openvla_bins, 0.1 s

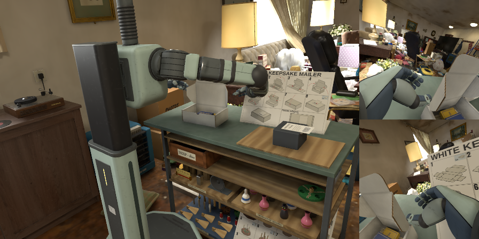R 307 -144 1455, -71 21 67, 60 -32 73, 32, tips 13 17 104, 18 62 105, 3 61 105, -11 63 102. L 33 -196 1654, 77 49 -41, -60 32 -74, 32, tips 12 -17 104, 17 -62 106, 3 -61 106, -11 -63 102. Base. Camera 1283, -9 -93 -35

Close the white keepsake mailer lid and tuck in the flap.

120 128 137 128 128 128 100 128 128 128 128 128 128 128 128 128 128 128 128 138 131 123 128 128 128 100 128 128 128 128 128 128 128 128 128 128 128 128 128 128 128
